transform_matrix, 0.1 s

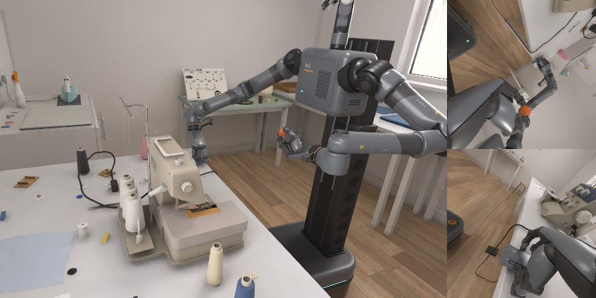R 563 -172 751, 0 1 -100, 11 99 1, 23, tips 17 19 108, 26 73 109, 6 44 69, -13 40 60. L 363 165 985, 15 -82 56, 0 56 83, 6, tips 17 -31 123, 25 -62 124, 6 -45 64, -14 -43 56. Base. Camera 937 974 1312, -36 -85 -38, -93 37 6
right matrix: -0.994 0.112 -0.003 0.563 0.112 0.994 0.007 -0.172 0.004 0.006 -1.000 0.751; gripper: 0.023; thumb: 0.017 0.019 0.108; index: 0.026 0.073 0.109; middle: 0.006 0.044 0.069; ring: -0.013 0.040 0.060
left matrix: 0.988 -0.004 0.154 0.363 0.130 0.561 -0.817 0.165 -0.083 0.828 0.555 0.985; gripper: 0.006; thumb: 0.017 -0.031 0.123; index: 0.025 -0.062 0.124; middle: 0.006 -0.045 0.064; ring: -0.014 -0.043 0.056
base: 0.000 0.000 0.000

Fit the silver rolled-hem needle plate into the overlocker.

right matrix: -0.994 0.113 -0.003 0.564 0.113 0.994 0.007 -0.172 0.004 0.007 -1.000 0.765; gripper: 0.008; thumb: 0.018 0.029 0.106; index: 0.025 0.063 0.106; middle: 0.006 0.044 0.066; ring: -0.013 0.041 0.057
left matrix: 0.988 -0.006 0.153 0.363 0.130 0.561 -0.817 0.165 -0.081 0.828 0.555 0.985; gripper: 0.000; thumb: 0.019 -0.043 0.120; index: 0.024 -0.050 0.120
